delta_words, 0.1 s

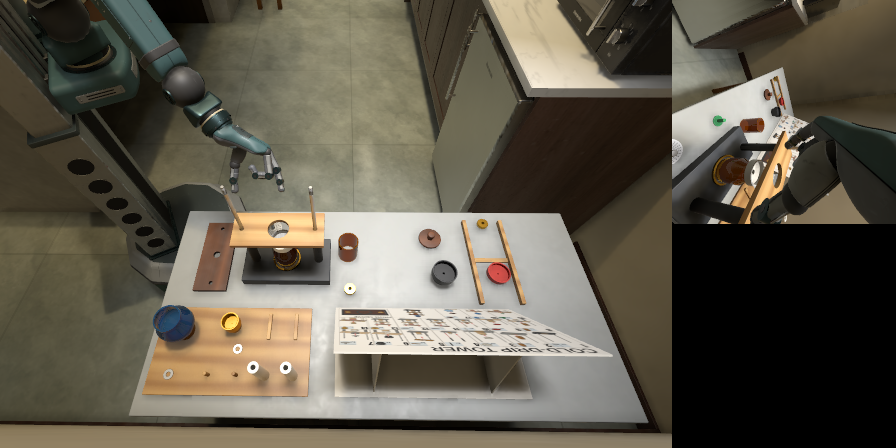R -175 564 449, 4 81 -58, 100 -6 -2, 61, tips 15 -5 124, 15 98 125, 6 43 74. Base. Camera 787, 0 85 53, 100 1 0

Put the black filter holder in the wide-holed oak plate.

R right 21 down 3 away 51 tipaway 8 cw 2 tipright 2 open 1t500499500i500500500m500500500 B500500500
